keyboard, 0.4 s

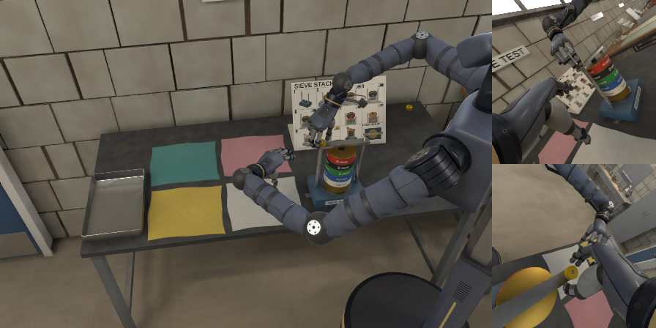R 243 1038 1198, 0 100 0, -72 0 -69, 45, tips 15 17 124, 24 77 125, 6 77 125, -10 40 66, -21 39 60. L 102 1101 1120, 38 82 43, -54 57 -61, 96, tips 15 12 123, 21 -106 124, 4 -106 125, -13 -107 122, -28 -104 102. Base. Camera 1324, -2 69 72, 100 3 0

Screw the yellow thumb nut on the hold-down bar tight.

R> q31
